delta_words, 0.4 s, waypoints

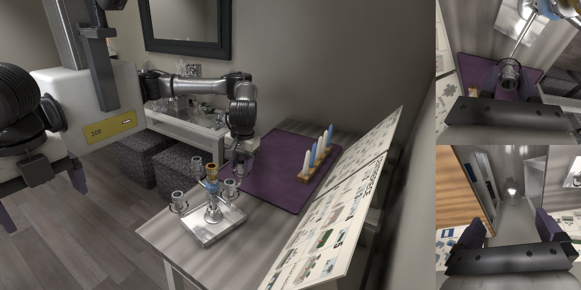R -282 261 297, 0 100 0, 62 0 79, 94. L 65 422 635, 0 100 0, -83 0 56, 37. Base. Camera 593, -1 48 88, 100 2 0

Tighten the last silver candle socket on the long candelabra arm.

R right 0 L up 1 near 1 ccw 51
